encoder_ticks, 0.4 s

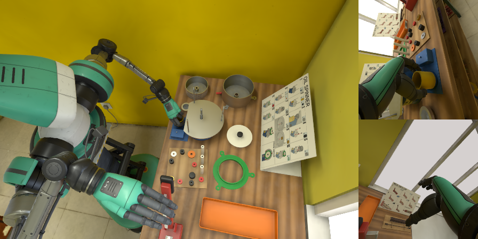R joints 133 63 -80 123 -113 92 -116, 452 -219 571, 49 -9 -87, 85 -15 50, 96, tips 15 -12 123, 21 106 124, 4 106 125, -13 107 122, -28 104 102. L joints -45 62 19 128 66 -34 -53, 356 299 53, 38 17 -91, -44 90 -2, 51, tips 15 -13 124, 24 -79 126, 6 -79 125, -10 -42 56, -22 -42 51. Torso joints 289. Base. Camera 576 -291 1129, -17 47 -86, 97 21 -8
3564,2767,1140,3453,759,3100,728,96,15,-12,123,21,106,124,4,106,125,-13,107,122,-28,104,102,1539,2758,2264,3508,2804,1664,1445,51,15,-13,124,24,-79,126,6,-79,125,-10,-42,56,-22,-42,51,289,0,0,2048

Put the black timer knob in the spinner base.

3563,2767,1140,3453,759,3100,728,96,15,-12,123,21,106,124,4,106,125,-13,107,122,-28,104,102,1514,2747,2333,3543,2825,1620,1450,63,15,-8,124,24,-85,126,6,-85,125,-10,-41,62,-21,-40,56,289,0,0,2048
